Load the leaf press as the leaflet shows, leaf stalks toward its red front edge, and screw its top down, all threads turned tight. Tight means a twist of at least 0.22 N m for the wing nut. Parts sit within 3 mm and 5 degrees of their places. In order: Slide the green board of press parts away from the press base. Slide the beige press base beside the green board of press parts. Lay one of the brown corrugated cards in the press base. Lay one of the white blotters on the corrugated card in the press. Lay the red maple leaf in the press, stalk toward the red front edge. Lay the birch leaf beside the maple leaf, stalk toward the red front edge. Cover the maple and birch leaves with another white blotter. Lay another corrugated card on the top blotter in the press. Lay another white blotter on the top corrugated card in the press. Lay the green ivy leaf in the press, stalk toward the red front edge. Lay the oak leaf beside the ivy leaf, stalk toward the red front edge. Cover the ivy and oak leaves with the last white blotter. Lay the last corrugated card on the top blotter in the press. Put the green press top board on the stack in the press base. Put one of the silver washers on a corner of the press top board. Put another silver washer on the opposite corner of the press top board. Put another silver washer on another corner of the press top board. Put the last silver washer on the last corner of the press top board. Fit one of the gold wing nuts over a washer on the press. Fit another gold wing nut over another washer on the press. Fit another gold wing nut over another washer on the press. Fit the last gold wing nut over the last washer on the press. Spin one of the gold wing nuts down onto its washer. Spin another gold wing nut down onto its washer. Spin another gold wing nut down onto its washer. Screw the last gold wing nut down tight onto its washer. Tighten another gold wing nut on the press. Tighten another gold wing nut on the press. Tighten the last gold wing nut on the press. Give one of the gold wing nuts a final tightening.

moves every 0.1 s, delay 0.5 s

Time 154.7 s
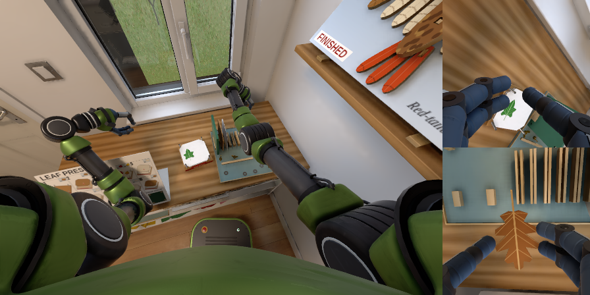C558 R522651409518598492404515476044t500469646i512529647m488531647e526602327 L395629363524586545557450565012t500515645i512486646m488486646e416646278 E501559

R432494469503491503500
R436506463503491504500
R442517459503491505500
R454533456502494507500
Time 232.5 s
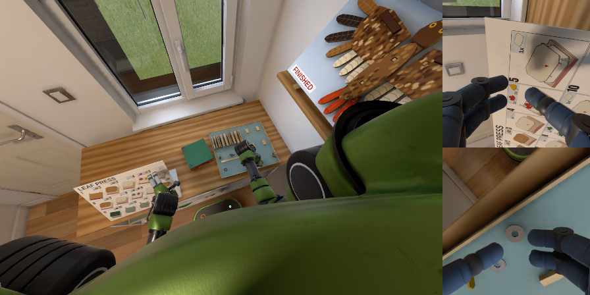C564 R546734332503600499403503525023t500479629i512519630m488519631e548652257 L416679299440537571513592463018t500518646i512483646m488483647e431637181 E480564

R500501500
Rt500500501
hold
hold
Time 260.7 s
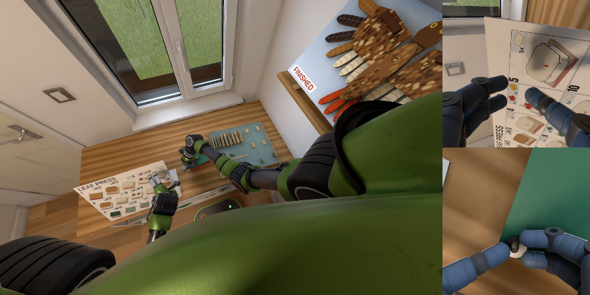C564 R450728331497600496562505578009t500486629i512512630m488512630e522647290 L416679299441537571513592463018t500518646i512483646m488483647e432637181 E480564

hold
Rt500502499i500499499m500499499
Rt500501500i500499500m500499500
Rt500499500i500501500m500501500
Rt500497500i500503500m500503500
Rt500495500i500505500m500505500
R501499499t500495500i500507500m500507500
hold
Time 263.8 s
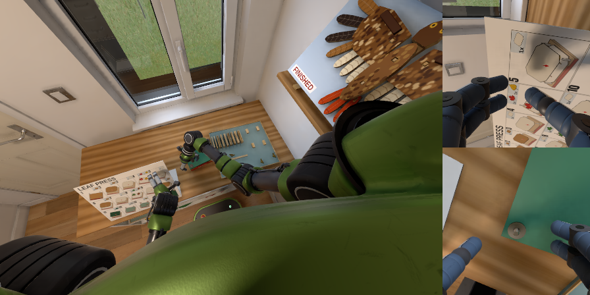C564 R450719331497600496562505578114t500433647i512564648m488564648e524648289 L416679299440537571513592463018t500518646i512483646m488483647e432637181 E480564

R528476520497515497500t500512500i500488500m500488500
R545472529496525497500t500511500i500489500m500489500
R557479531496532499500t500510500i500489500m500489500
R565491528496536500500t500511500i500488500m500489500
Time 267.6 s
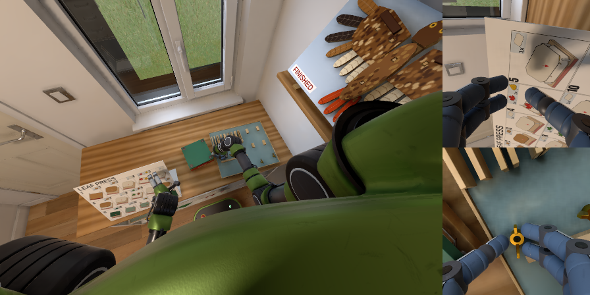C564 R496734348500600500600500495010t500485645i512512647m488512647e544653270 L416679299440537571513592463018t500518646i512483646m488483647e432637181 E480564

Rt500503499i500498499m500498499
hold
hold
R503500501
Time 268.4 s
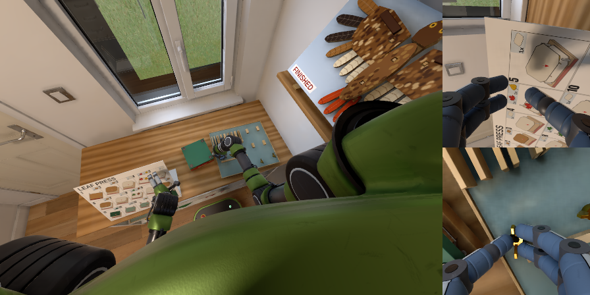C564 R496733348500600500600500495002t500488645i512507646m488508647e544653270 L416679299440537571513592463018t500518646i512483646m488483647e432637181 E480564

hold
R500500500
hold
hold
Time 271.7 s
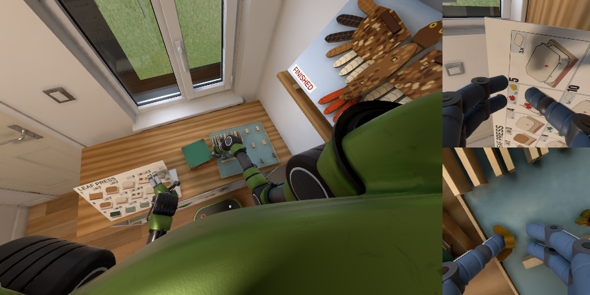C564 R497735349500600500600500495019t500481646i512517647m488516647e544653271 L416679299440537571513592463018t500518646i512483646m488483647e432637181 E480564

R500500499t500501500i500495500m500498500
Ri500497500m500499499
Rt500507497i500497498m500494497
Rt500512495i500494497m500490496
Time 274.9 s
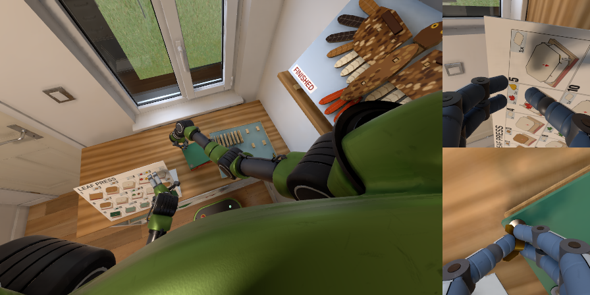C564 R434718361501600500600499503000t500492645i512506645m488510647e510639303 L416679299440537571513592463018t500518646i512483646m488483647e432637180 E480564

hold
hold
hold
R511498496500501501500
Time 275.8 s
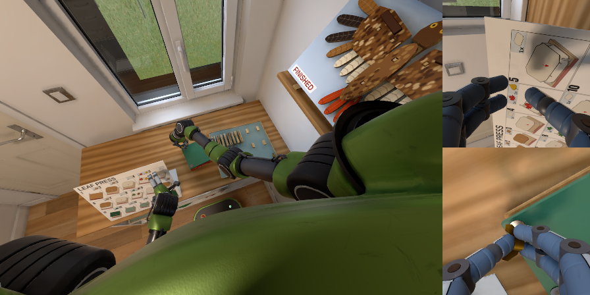C564 R434718361501600500600499503000t500491645i512506645m488510647e511639303 L416679299441537571513592463018t500518646i512483646m488483647e432637180 E480564

R537504488t500510495i500494497m500486494
R528509490500501500500
R517514494500501500500t500508497i500496498m500487495
R508517497t500506498i500498499m500489495
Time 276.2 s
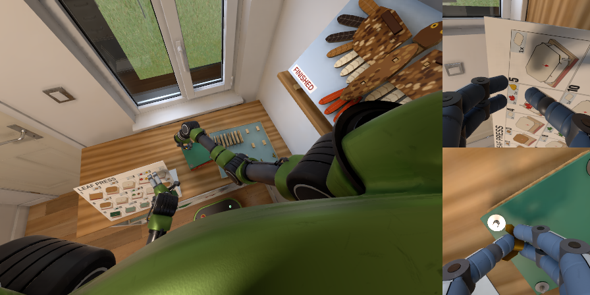C564 R444717358500600500600500501000t500491645i512506645m488510647e522646294 L416679299441537571513592463018t500518646i512483646m488483647e432637180 E480564

R503515499
R501511500
R500506499
hold
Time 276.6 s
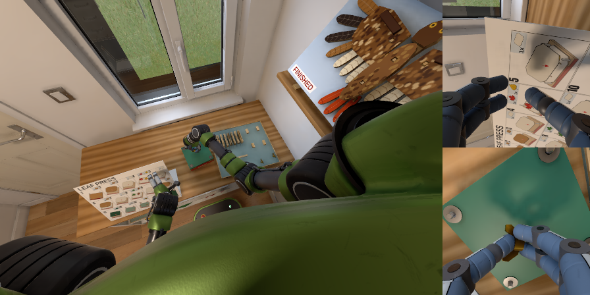C564 R456719354500600500600500499000t500492645i512506645m488510647e529649288 L416679299441537571513592463018t500518646i512483646m488483647e432637181 E480564

hold
hold
hold
hold
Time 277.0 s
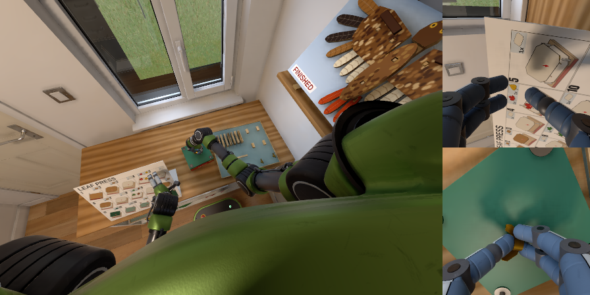C564 R457724354500600500600500499000t500491645i512506645m488509647e529649288 L416679299441537571513592463018t500518646i512483646m488483647e432637181 E480564

R501499499
R502499498
hold
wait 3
R500499500t500503499i500499499m500495498
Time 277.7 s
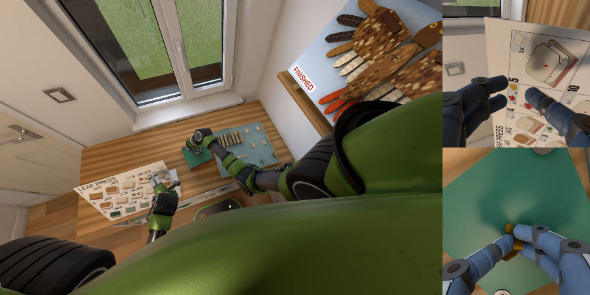C564 R457724353500600500600500499000t500491645i512506645m488509647e529649288 L416679299440537571513592463018t500518646i512483646m488483647e432637181 E480564

Rt500501500i500499500m500499500
Rt500498500i500502500m500501500
Rt500497500i500503500m500503500
Rt500496499i500505500m500503499
Rt500492500i500509501m500508499
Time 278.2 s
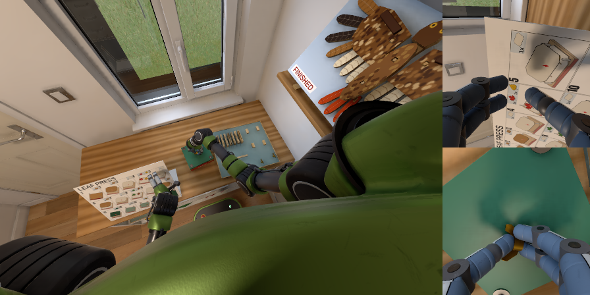C564 R457724353500600500600500499000t500491645i512506645m488509647e529649288 L416679299440537571513592463018t500518646i512483646m488483647e432637181 E480564

Rt500484500i500517501m500515499
R500499500t500480500i500522501m500520500
R500499500500499500500i500518501
hold
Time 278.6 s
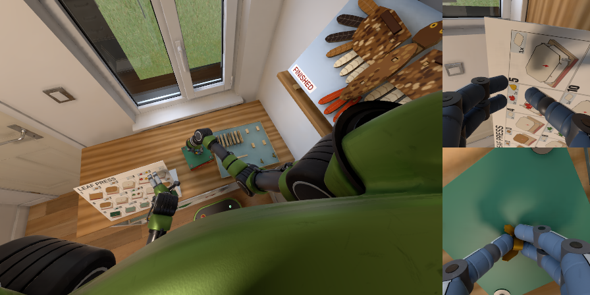C564 R457724353500600500600500499007t500487645i512509645m488513647e529649288 L416679299440537571513592463018t500518646i512483646m488483647e432637181 E480564

Rt500497500
Rm500501500
R501497499
R501494499
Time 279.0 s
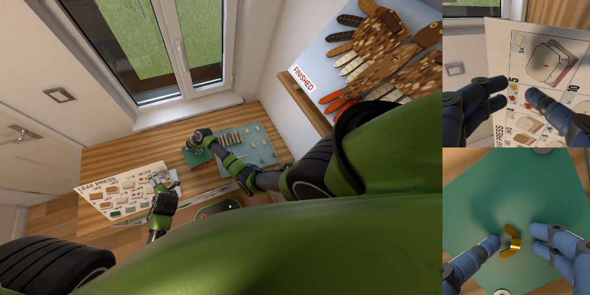C564 R457724353500600500600500499046t500468645i512530646m488531647e529649288 L416679299440537571513592463018t500518646i512483646m488483647e432637181 E480564

R501489500
R501484500
R501477500
R501473499
R501479499
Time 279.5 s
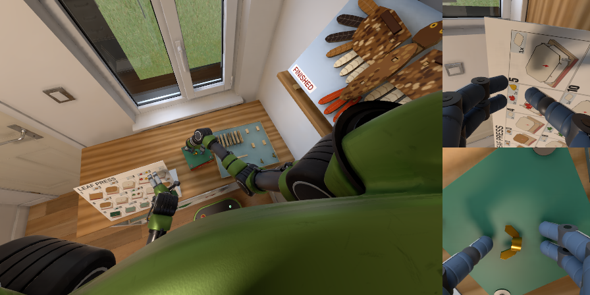C564 R457724353500600500600500499050t500466645i512532647m488533647e529649288 L416679299440537571513592463018t500518646i512483646m488483647e432637181 E480564

R501488499
hold
hold
hold
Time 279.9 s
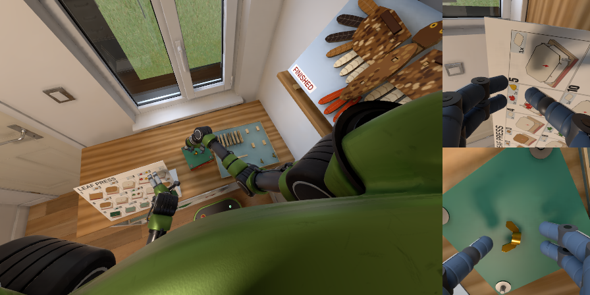C564 R457718354500600500600500499050t500466645i512532647m488533647e529650287 L416679299440537571513592463018t500518646i512483646m488483647e432637181 E480564

R500500499500492500500
R499501499500484501500
R499502499500478501500
R499503499499476501500
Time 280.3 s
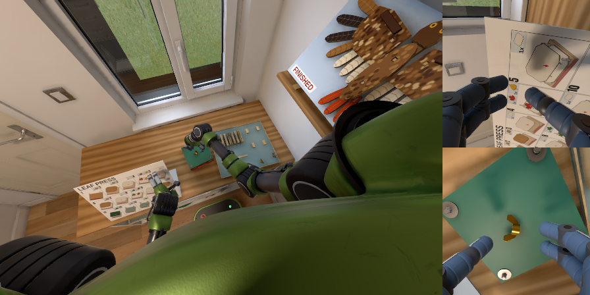C564 R457714354500600500600500499050t500466645i512532647m488533647e530650287 L416679299440537571513592463018t500518646i512483646m488483647e432637181 E480564

R499503499499475501500
R499503500499475501500
R499503499499475501500
R499503499499475501500
R499503499499475501500
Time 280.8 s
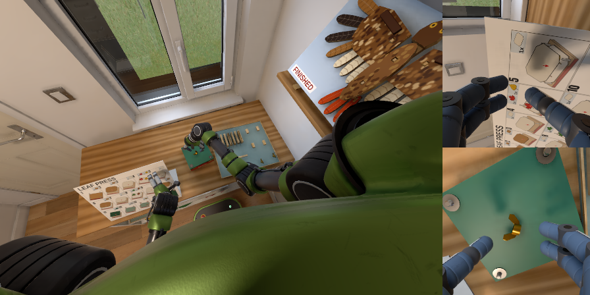C564 R457715353499600500598501520050t500466645i512532647m488533647e528649290 L416679299440537571513592463018t500518646i512483646m488483647e432637181 E480564

R499502499499475502500
R499503499498475501500
R499502499498475501500
R499503500499476501500
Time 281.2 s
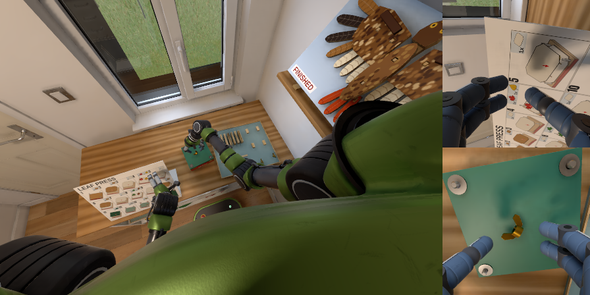C564 R456716353498600499590502544050t500466645i512532647m488533647e525647295 L416679299440537571513592463018t500518646i512483646m488483647e432637181 E480564

R499503499499476501500
R499503499499476501500
R499502499499475501500
R499502499499475501500
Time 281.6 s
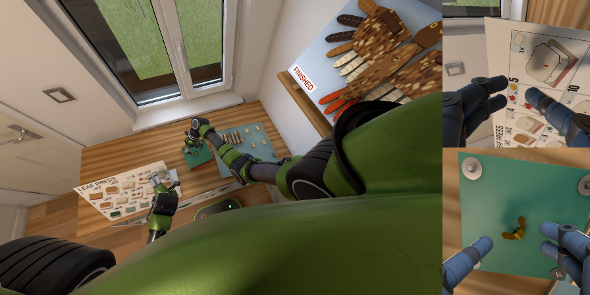C564 R455717353498600496571504571050t500466645i512532647m488533647e520644301 L416679299440537571513592463018t500518646i512483646m488483647e432637181 E480564

R499503499499476501500
R499506499499482501500
R500509499500489500500
R501511499500495500500
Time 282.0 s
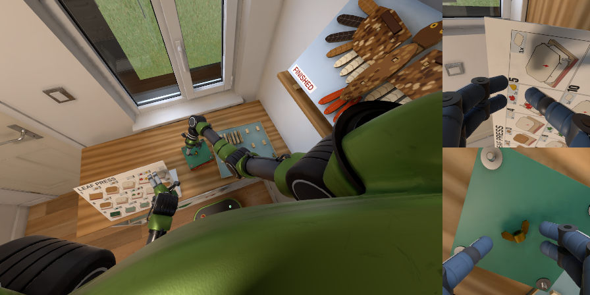C564 R455719353498600495551506586050t500466645i512532647m488533647e516640306 L416679299440537571513592463018t500518646i512483646m488483647e432637180 E480564

R501512499
R501509499
hold
hold
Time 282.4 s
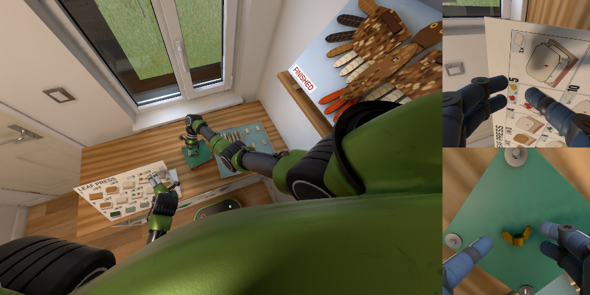C564 R454721353498600493527507596050t500466645i512532647m488533647e511635311 L416679299440537571513592463018t500518646i512483646m488483647e432637180 E480564

Ri500501500
hold
hold
Rt500505500i500495500m500495500
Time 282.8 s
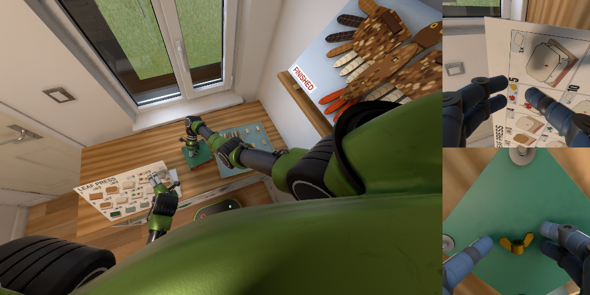C564 R454724353498600493525507597049t500466645i512532647m488533646e509633313 L416679299440537571513592463018t500518646i512483646m488483647e432637180 E480564

hold
Rt500505500
Rt500505500i500495500m500495500
Rt500505500i500495500m500495500
Rt500505500i500495500
Rt500505500i500495500m500495500
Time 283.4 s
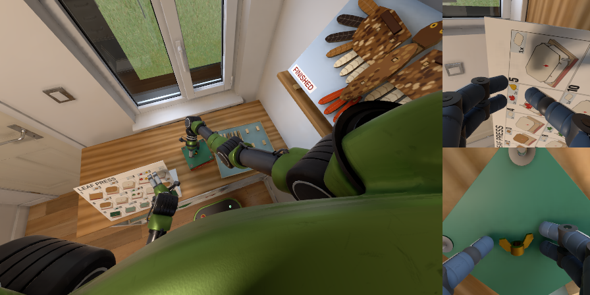C564 R454724353498600494525507597044t500469645i512530646m488530646e509633313 L416679299440537571513592463018t500518646i512483646m488483647e432637180 E480564

Rt500505500i500495500m500496500
Rt500505500i500495500m500496500
Rt500499500i500495500m500501500
Rt500499500i500495500m500501500
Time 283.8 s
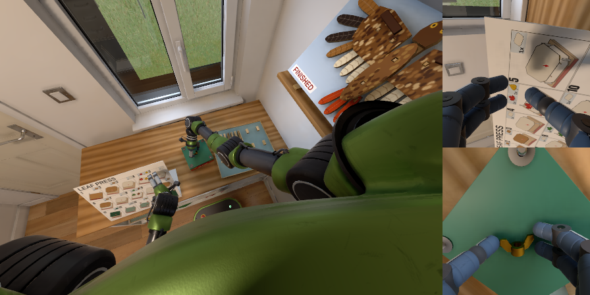C564 R454724353498600493525507597032t500475645i512524646m488525646e509633313 L416679299440537571513592463018t500518646i512483646m488483647e432637180 E480564

Ri500495500
Ri500495500
Ri500495500
Ri500495500
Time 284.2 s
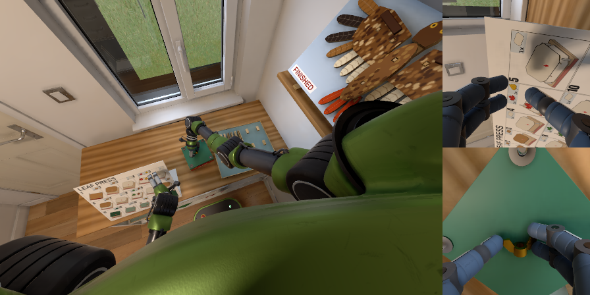C564 R454724353498600493525507597027t500477646i512518646m488524647e509633313 L416679299440537571513592463018t500518646i512483646m488483647e432637180 E480564

Ri500495500
Ri500495500
Ri500495500
Ri500495500
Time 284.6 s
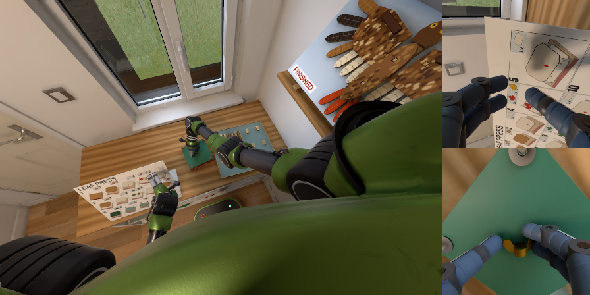C564 R454724353498600493525507597025t500476646i512513647m488524646e509633313 L416679299440537571513592463018t500518646i512483646m488483647e432637180 E480564

Rt500503499i500499499m500499500
Rt500506498i500498498m500496499
hold
Rt500505499i500498499m500495499
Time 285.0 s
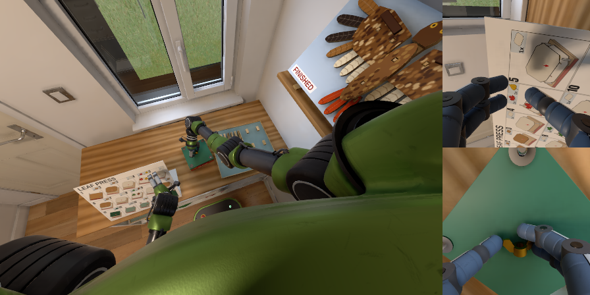C564 R454724353498600493525507597023t500476646i512508647m488524646e509633313 L416679299440537571513592463018t500518646i512483646m488483647e432637180 E480564

Rt500505499
hold
Rt500505499i500499500
Rt500503499i500498500m500497500
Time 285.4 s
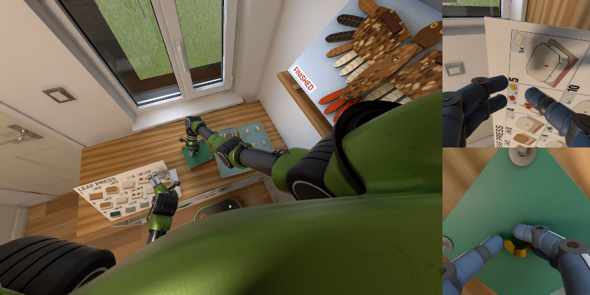C564 R454724353498600493525507597018t500479645i512505645m488523646e509633313 L416679299440537571513592463018t500518646i512483646m488483647e432637180 E480564

Rt500503500m500497500
Ri500498500
Rt500502500i500498500m500497500
Rt500502500i500497500
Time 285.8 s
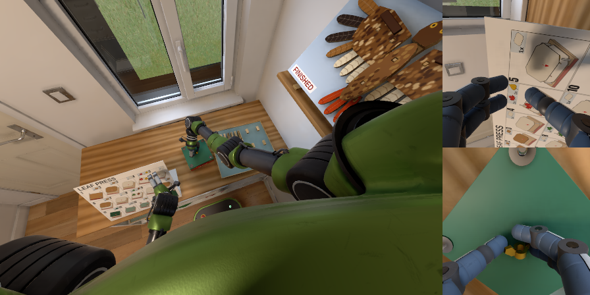C564 R454724353498600493525507597012t500483644i512504645m488520646e509633313 L416679299441537571513592463018t500518646i512483646m488483647e432637180 E480564

Rm500497500
Rt500502499
Rt500501502i500504502m500497501
Rm500497501
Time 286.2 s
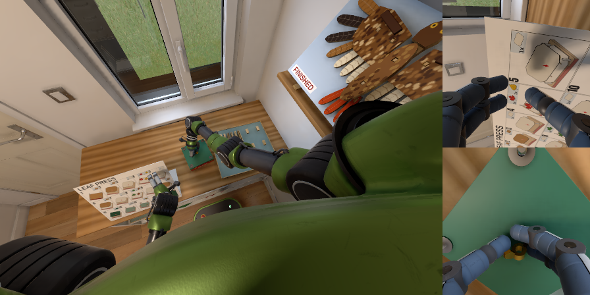C564 R454724353498600493525507597007t500486644i512502645m488517646e509633313 L416679299440537571513592463018t500518646i512483646m488483647e432637180 E480564

Rt500501502m500497501
R502499500t500504500m500495500
R502499500500499500500t500505500m500495500
Rt500505500m500494500
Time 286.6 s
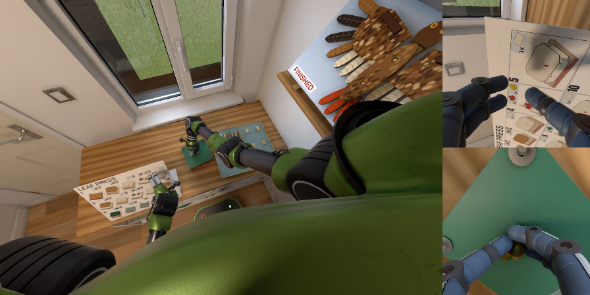C564 R454724353498600493525507597003t500488644i512501646m488515646e509633313 L416679299441537571513592463018t500518646i512483646m488483647e432637180 E480564

Rt500504500m500497500
Rt500502499i500497499m500498499
Rm500498498
Rt500503498i500495498m500496498
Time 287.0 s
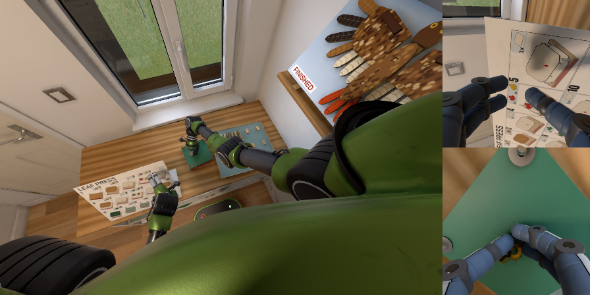C564 R455724353498600493525507597000t500491645i512504647m488511647e509633313 L416679299440537571513592463018t500518646i512483646m488483647e432637180 E480564

Rt500503499i500496499
hold
hold
R501500498500501500500
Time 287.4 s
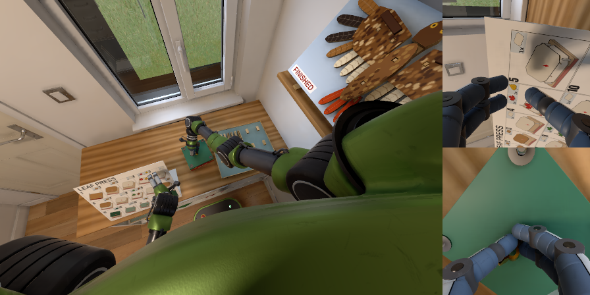C564 R455724353498600493524507597000t500493645i512503646m488509647e509633313 L416679299440537571513592463018t500518646i512483646m488483647e432637180 E480564

Ri500497499
hold
Rt500504498
hold
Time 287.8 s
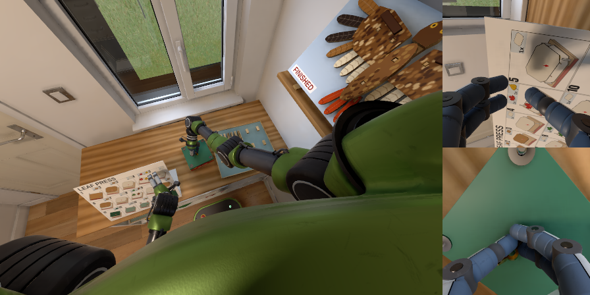C564 R455724353498600493524507597000t500493645i512502647m488508646e509633313 L416679299440537571513592463018t500518646i512483646m488483647e432637180 E480564

Ri500496498
Rm500496499
hold
hold
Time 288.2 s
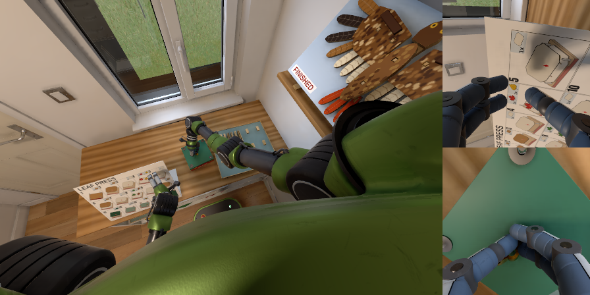C564 R455724353498600493525507597000t500493645i512502647m488508646e509634313 L416679299440537571513592463018t500518646i512483646m488483647e432637180 E480564

Rt500502499i500498499m500498499
R501499499t500501500i500500501m500500499
Rt500498500i500502500m500502500
R501498499t500497500i500503500m500503500
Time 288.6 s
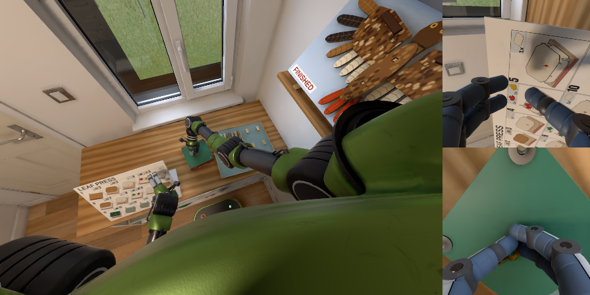C564 R455724353498600493525507597000t500493645i512501646m488508647e509634313 L416679299440537571513592463018t500518646i512483646m488483647e432637180 E480564

Rt500496500i500504499m500504500
Rt500492500i500512500m500508500
Rt500484500i500520500m500515500
Rt500477500i500526500m500522500
Ri500521500m500517500
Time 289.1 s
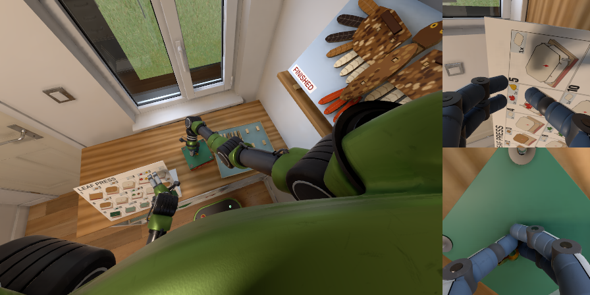C564 R455724353498600493525507597000t500492645i512503647m488510646e510634312 L416679299440537571513592463018t500518646i512483646m488483647e432637180 E480564

Rm500510500
R500496499t500496500
R501493499
R501490499
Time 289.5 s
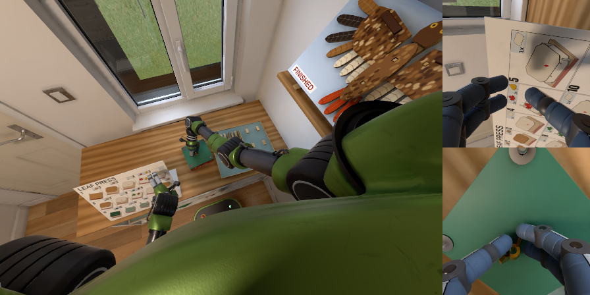C564 R455724353498600493525507597019t500481645i512516646m488520647e510634312 L416679299440537571513592463018t500518646i512483646m488483647e432637180 E480564

R501488500
R501481500
R501474499
R501477499
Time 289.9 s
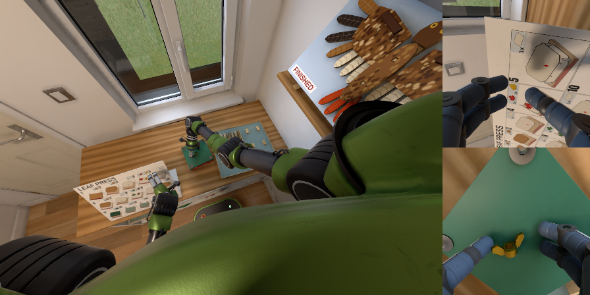C564 R455723353498600493525507597049t500466645i512532647m488533647e510634312 L416679299440537571513592463018t500518646i512483646m488483647e432637180 E480564

hold
hold
hold
hold
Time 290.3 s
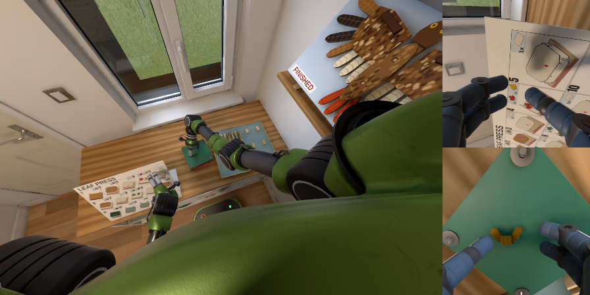C564 R454719353498600493525507597050t500466645i512533646m488533647e512636310 L416679299441537571513592463018t500518646i512483646m488483647e432637180 E480564

R499500499500508500500
R497500499500516500500
R496501499501522499500
R496501499501524499500
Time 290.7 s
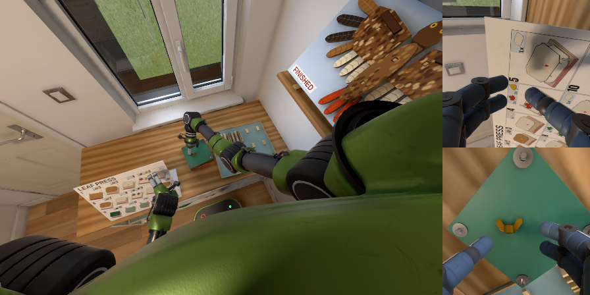C564 R455714353498600493525507597050t500466645i512533646m488533647e512637309 L416679299440537571513592463018t500518646i512483646m488483647e432637180 E480564

R496502498501525499500
R496501498501525500500
R496501498501525500500
R496501499501524499500
